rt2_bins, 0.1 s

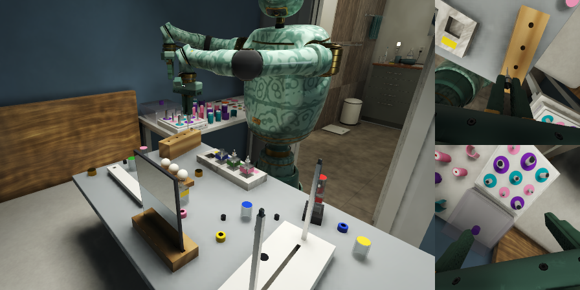R 377 -466 1055, -1 1 -100, 42 91 0, 110. L 458 -63 974, 1 0 -100, 51 -86 1, 11. Base. Camera 853 869 1275, -46 -79 -41, -87 49 2

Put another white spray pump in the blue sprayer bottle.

0 128 128 128 128 128 128 0 124 146 132 128 128 128 255 128 128 128
